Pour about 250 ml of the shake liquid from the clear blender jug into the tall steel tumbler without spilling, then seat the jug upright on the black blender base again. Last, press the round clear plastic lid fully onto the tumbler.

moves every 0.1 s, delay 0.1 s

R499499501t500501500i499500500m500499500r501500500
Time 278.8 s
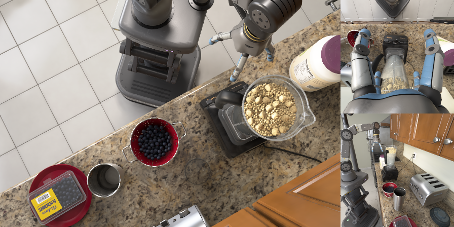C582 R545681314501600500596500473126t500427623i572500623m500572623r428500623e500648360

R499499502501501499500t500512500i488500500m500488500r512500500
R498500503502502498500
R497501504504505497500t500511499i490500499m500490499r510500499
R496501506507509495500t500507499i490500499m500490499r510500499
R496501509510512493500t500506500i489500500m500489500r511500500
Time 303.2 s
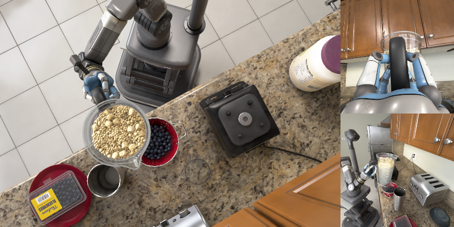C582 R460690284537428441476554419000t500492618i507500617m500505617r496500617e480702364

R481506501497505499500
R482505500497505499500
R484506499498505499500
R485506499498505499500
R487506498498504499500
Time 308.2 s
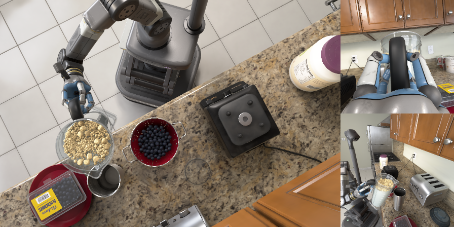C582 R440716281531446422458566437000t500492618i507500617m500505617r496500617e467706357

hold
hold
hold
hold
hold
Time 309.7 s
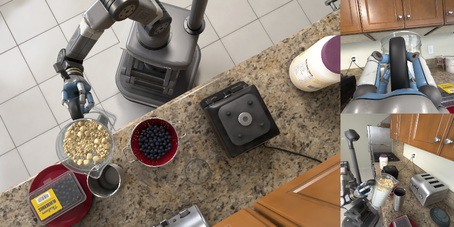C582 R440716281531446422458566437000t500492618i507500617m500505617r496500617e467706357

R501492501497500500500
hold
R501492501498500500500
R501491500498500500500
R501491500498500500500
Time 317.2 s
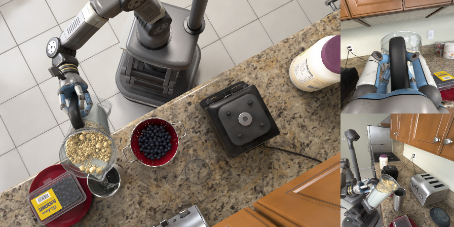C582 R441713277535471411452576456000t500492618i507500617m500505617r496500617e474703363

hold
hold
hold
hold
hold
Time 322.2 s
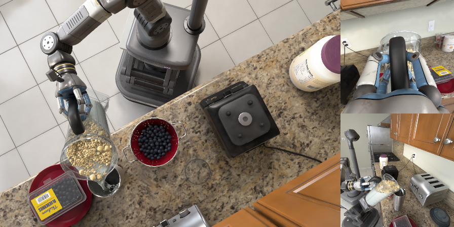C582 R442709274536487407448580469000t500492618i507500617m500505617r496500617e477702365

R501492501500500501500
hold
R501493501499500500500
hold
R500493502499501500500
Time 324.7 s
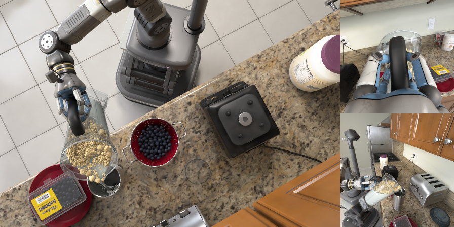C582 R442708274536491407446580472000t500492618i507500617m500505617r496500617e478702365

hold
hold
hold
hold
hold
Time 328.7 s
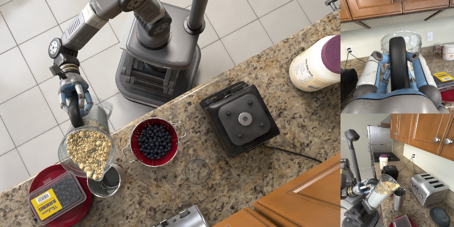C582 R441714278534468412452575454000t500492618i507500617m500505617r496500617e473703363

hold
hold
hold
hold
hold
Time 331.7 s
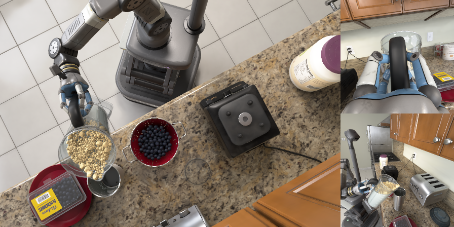C582 R441714278534468412452575454000t500492618i507500617m500505617r496500617e473703363

hold
hold
hold
hold
hold
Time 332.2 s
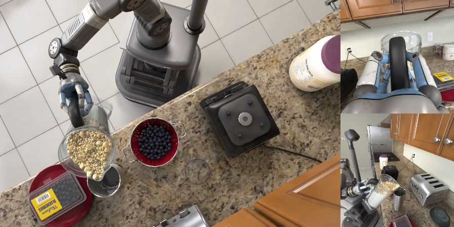C582 R441714278534468412452575454000t500492618i507500617m500505617r496500617e473703363

hold
hold
hold
hold
hold
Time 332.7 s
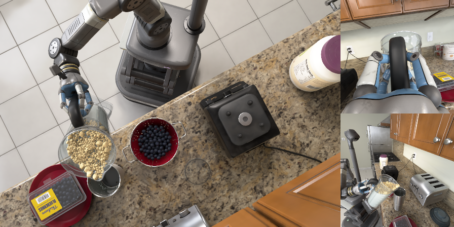C582 R441714278534468412452575454000t500492618i507500617m500505617r496500617e473703363

hold
hold
hold
hold
hold
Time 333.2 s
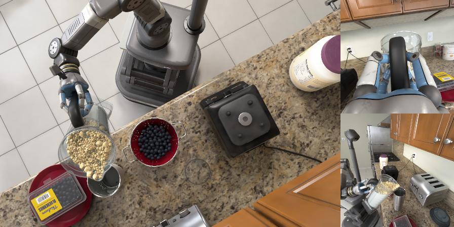C582 R441714278534468412452575454000t500492618i507500617m500505617r496500617e473703363

hold
hold
hold
hold
hold
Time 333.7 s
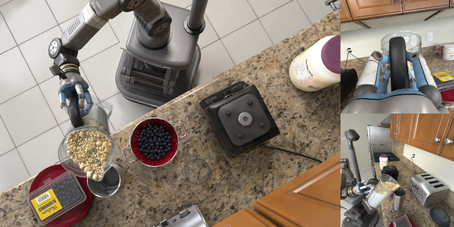C582 R441714278534468412452575454000t500492618i507500617m500505617r496500617e473703363

hold
hold
hold
hold
hold
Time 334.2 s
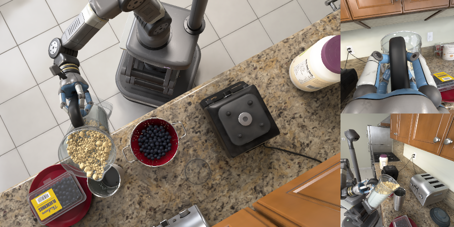C582 R441714278534468412452575454000t500492618i507500617m500505617r496500617e473703363

hold
hold
hold
hold
hold
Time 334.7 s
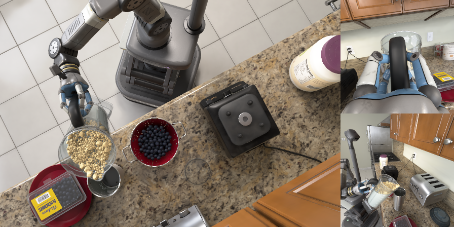C582 R441714278534468412452575454000t500492618i507500617m500505617r496500617e473703363

hold
R501494501
R501493500
R502493500498500500500
R502492500499500501500
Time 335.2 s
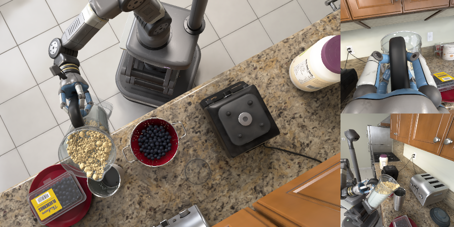C582 R441714278534468412452575454000t500492618i507500617m500505617r496500617e473703363

R502492499500500501500
R502491499500500501500
R503491499501500500500
R502491500501501500500
R502491501500500501500
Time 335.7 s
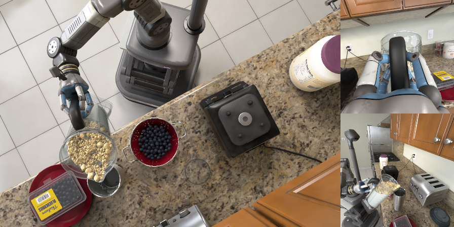C582 R442712276534473410451577458000t500492618i507500617m500505617r496500617e475703364

R502491500500500501500
R502491500501500501500
R502491500501500501500
R502491500501500501500
R502491500501500501500
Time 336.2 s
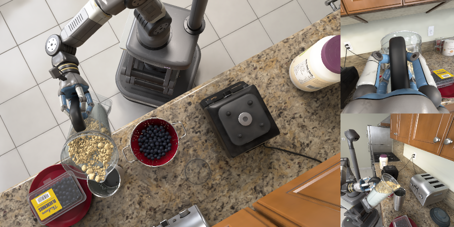C582 R443711276535479409450578463000t500492618i507500617m500505617r496500617e477702365

R502491499501500501500
R501491499502500501500
R501490500501500501500
R501491501501501501500
R501491500501501501500
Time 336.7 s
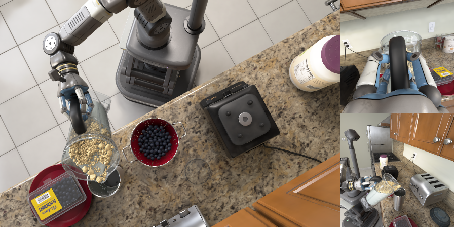C582 R444709274535486408448579468000t500492618i507500617m500505617r496500617e478702366

R501492500501500501500
R501492500501500501500
R500493501501500501500
R501493501500500501500
hold
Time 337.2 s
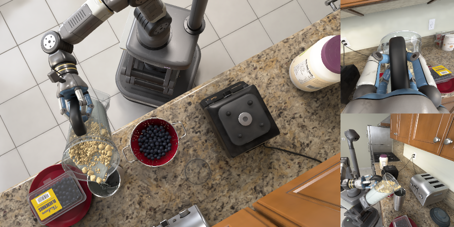C582 R444708274535490407447580472000t500492618i507500617m500505617r496500617e479702366

R501493501499500501500
R500493502500500501500
hold
hold
R501495501499500500500
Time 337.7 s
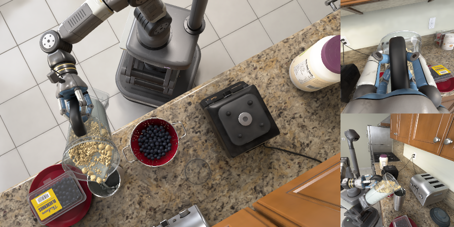C582 R444707273535492407446580473000t500492618i507500617m500505617r496500617e479702366

hold
hold
hold
R500494503
hold
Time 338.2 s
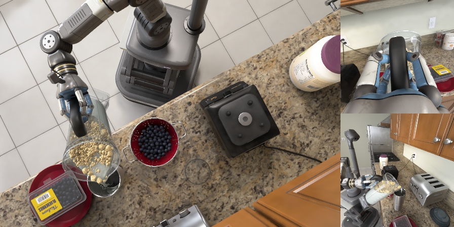C582 R444707273536493407446580473000t500492618i507500617m500505617r496500617e479702366

hold
hold
hold
hold
hold
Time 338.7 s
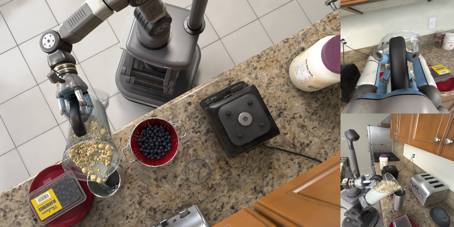C582 R444707273536493407446580473000t500492618i507500617m500505617r496500617e479702366

hold
hold
R500495502499500500500
hold
hold
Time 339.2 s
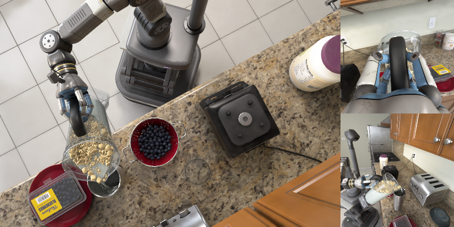C582 R444707273536493407446580473000t500492618i507500617m500505617r496500617e479702366

hold
R501494502
hold
hold
hold
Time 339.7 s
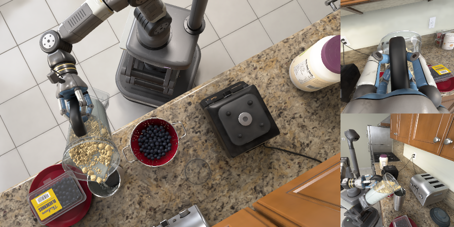C582 R444707273536493407446580473000t500492618i507500617m500505617r496500617e479702366

hold
hold
hold
R500495502498500500500
R500496503
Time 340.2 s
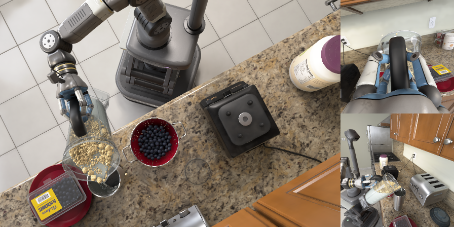C582 R444707273536493407446580473000t500492618i507500617m500505617r496500617e479702366

R500497503497500499500
R500497504496500499500
R500497504495500499500
R499498504495500499500
R499499504495500499500
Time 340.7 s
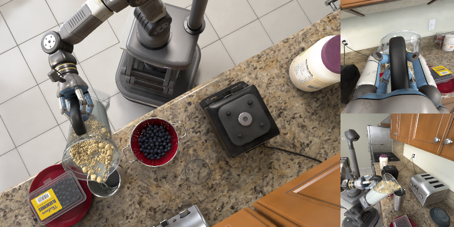C582 R444708274536488407448579469000t500492618i507500617m500505617r496500617e478702366

R499499505494501499500
R499499505493501498500
R499499505493500498500
R498499504494500498500
R498500504494500498500
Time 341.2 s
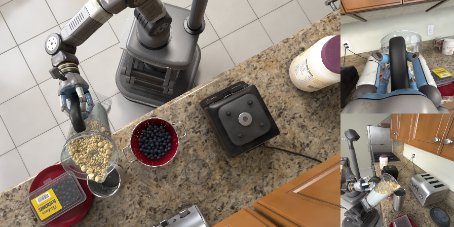C582 R443711276534479409449578463000t500492618i507500617m500505617r496500617e477702365

R498499504493500498500
R498499504493500498500
R499498504493500499500
R499497504494500499500
R499497503495500499500
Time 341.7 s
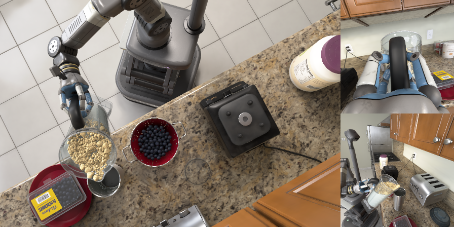C582 R441713277534470411451576457000t500492618i507500617m500505617r496500617e474703363

R499496503495500499500
hold
R500495502496500499500
hold
hold
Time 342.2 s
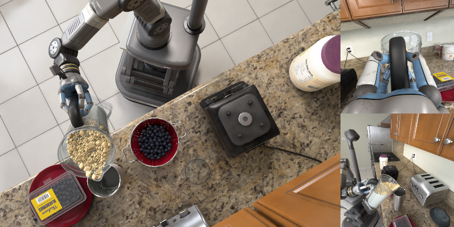C582 R441714278533467412452575454000t500492618i507500617m500505617r496500617e473703363

hold
hold
hold
hold
hold
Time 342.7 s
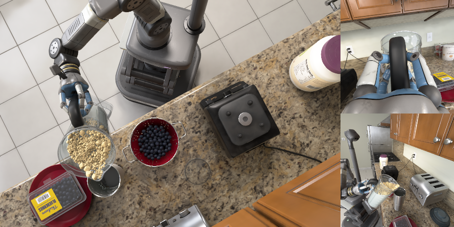C582 R441714278533467412452575454000t500492618i507500617m500505617r496500617e473703363

hold
hold
hold
hold
hold
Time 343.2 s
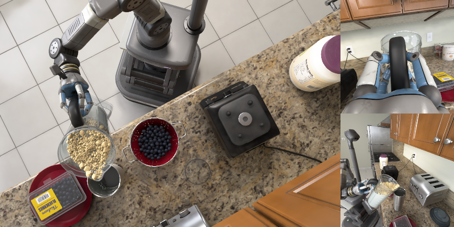C582 R441714278533467412452575454000t500492618i507500617m500505617r496500617e473703363

hold
hold
hold
hold
hold
